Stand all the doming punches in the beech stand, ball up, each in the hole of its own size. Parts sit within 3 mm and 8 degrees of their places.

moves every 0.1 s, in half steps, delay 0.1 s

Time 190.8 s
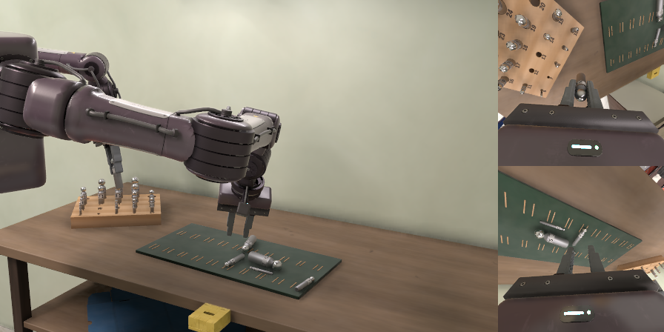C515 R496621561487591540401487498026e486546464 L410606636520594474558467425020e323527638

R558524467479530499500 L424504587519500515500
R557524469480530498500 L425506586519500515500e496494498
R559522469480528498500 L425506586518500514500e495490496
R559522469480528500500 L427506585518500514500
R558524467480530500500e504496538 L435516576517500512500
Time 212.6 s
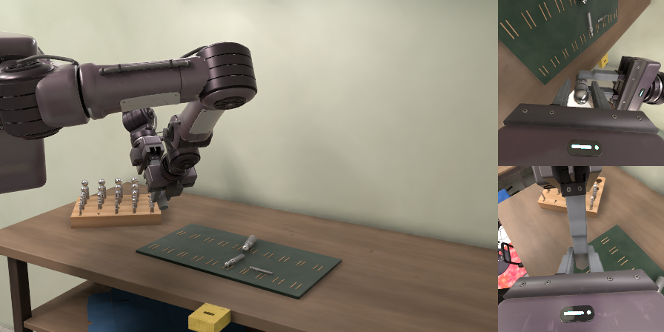C515 R446611595467570563588500547024e487523490 L446607596533571438533430437038e348535641

hold
hold
R496500501500500500510
hold
hold
hold
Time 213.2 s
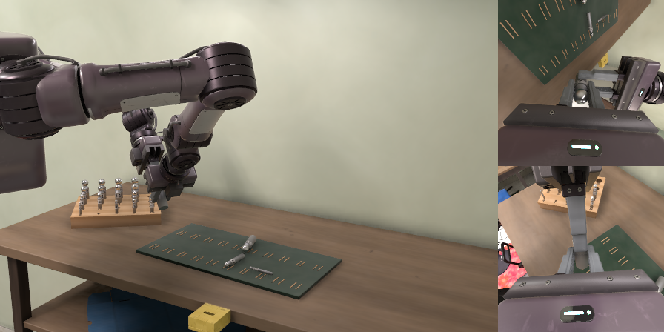C515 R446611595467570563588500547024e487523491 L446607596533571438533430437024e348535641

R499502498 L496496501
R501496494 L493490508
R504490489 L489484519
R517488486497504500500 L483482544505498504500e503478500
R531494488493510498500 L477484568512498506500e503470500
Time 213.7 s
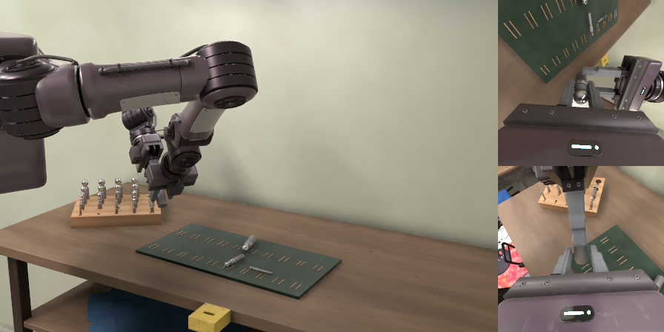C515 R447609594467570563588500547034e487523489 L445606598533571438533430437024e346534642

R546508500489516499500 L475494591519498511500e513470500
R559524510486522498500 L476506605524496514500e524470499
R565532515483524498500 L476512610527498515500e535470496
R565534515483526498500 L475512611527498515500e535472496
R565532515483526498500 L473510612527496515500e542476492
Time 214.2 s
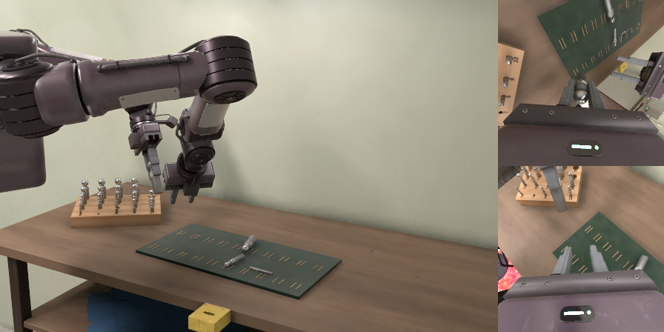C515 R461612594478577559595503532034e487521490 L439605623526585453541447426024e347526641

R564530514485526497500 L473510612528496516500e545474493
R562530515485526497500 L473510612528496516500e551476491
R564532514483526498500 L475510611528496516500e553480489
R565532515483526498500 L475510611527498515500
R564532514483526498500 L475510611527498515500
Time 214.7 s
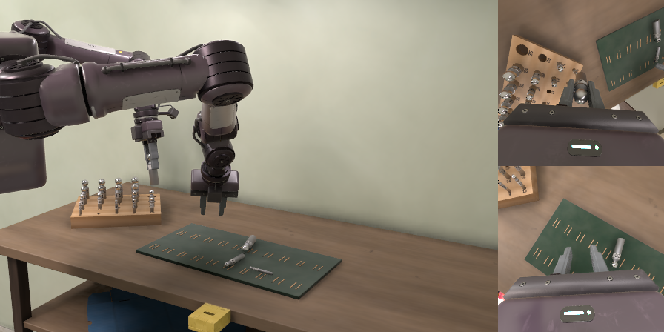C515 R480621598493586550600505507034e485523499 L433608653513596477550474418024e356520640

R561532513485524497500 L474514607525496516500
R560532512485524497500 L477520594524498514500
R553538509485524497500 L484538564517498509500
R543542507485524497500 L490554536511500504500
R528534503489518499500 L494550515504500502500
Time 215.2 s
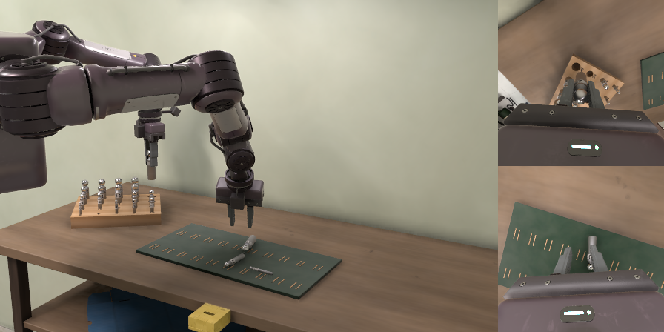C515 R497630602504593537598502482034e480529512 L428613679501600498554498416024e369522637

R514522502493510498500 L495534504e518526496
R506512498 L496516498
L496504498
R497498500500500500500
hold
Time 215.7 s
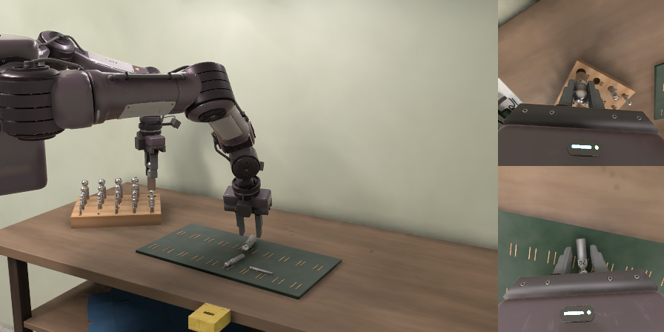C515 R502636602509595531596500473034e477534518 L427621681500600500554500416024e371527637

hold
hold
R497504500 L497504500
R497506500 L497508500
R497506500500502500500 L497512500
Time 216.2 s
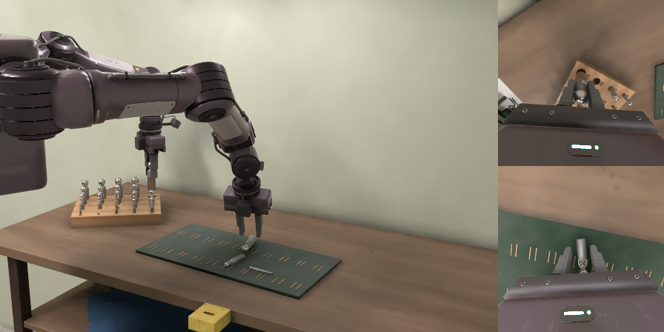C515 R502636602508595531596500473034e477534518 L427621681500600500554500416024e371527637

R498506501 L497512500
R498506501 L497510500
R497506500 L497510500
R497506500 L497510500
R497506500 L497510500
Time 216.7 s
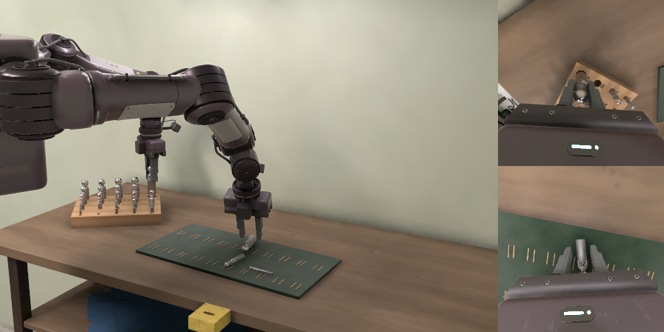C515 R502638602508595530596500473034e477535518 L427625681500600500554500416024e371529637

R496506501 L497512500
R496508501 L497512500
R497508500 L497510500
R497506500 L497510500
R497506500 L497510500
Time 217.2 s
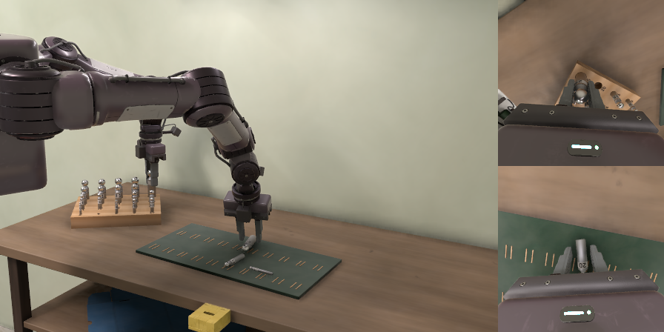C515 R502640602508595531596500473034e476537519 L427628681500600500554500416024e372531636

R497508500 L497510500
R497508500 L497512500
R497506500 L497512500
R497506500 L497510500e512518496
Re504514492 L496508501e513514495
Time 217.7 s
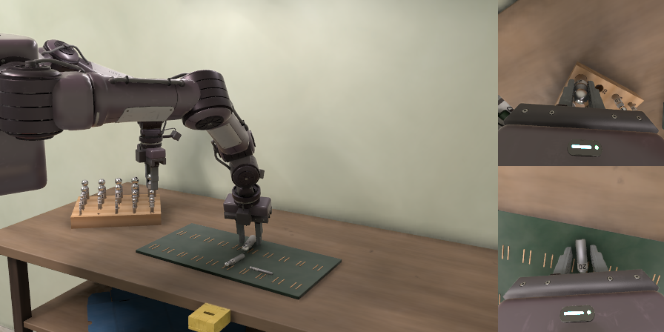C515 R502641602508595531596500473034e476538519 L427631681500600500554500416024e373533636

R497502500 L496506501502500499500e509504495
Le509502498
hold
R494502499500500500466 L498502501500500500510
L498500501500500500508
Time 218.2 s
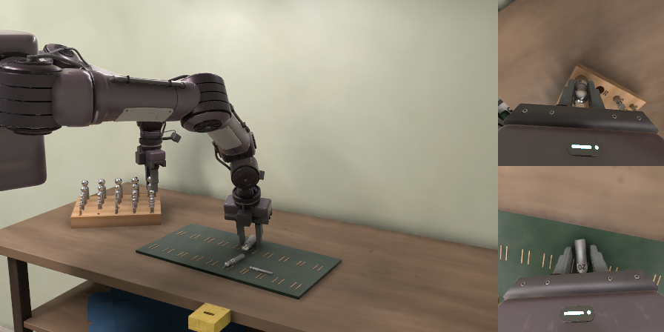C515 R502642602508595530596500473034e476539519 L427632681500600500554500416024e373535636

hold
hold
hold
hold
hold
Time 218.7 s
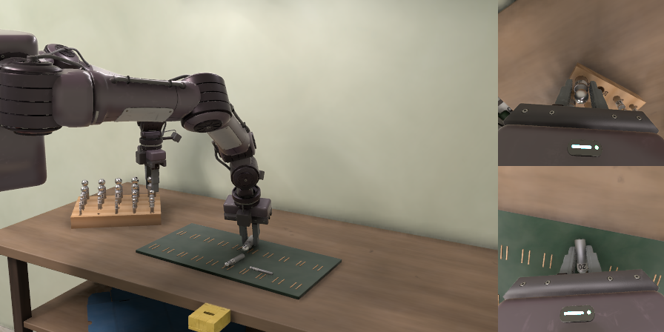C515 R502642602509595531596500472019e476539519 L427632681500600500554500416032e373535636

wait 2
R496490501 L497494500
R496478501500502500500 L497482500
R498462501500508503500 L497466500
R499452498498514507500 L494454499
R495456496496522511500 L496450495499500498500
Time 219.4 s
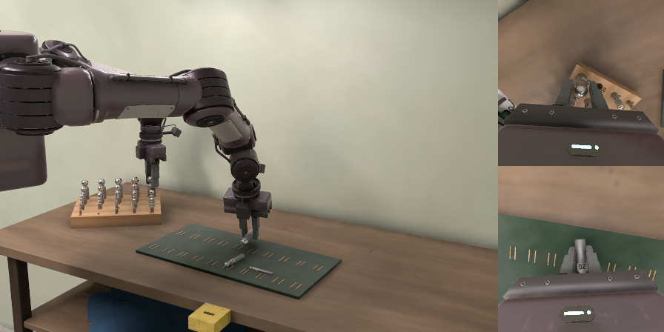C515 R502636602508595530595502469019e477536518 L427627681500600500554500416032e372533636

R490466497493530513500 L498452491
R483476498494532515500 L501460479495496496500
R476480498494532515500 L506470465491494492500
R472484499494532515500 L509480453490492490500
R466486501494534515500 L511484446489492489500
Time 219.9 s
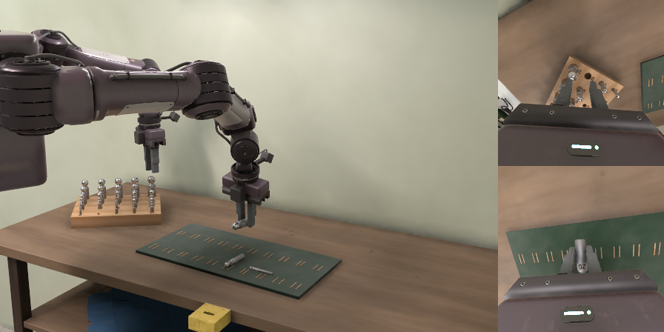C515 R499628602503597523581512443019e476533519 L429615675505600496557494418032e366526638

R463488498494534518500 L511486443487492487500
R464488500494532518500 L511484443487490487500
R464488500494532515500 L513484445487490487500
R464488500494532515500 L513486445487492487500
R464486500494532515500 L510486444486492488500
